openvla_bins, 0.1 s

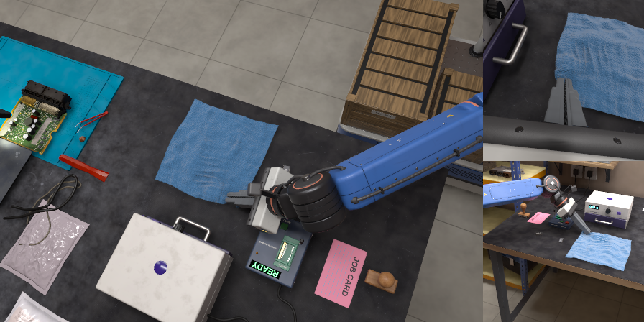R -20 89 934, -57 6 82, 33 -90 29, 2. Camera 1694, -13 -35 -93

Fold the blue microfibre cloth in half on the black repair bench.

128 125 124 128 128 128 0
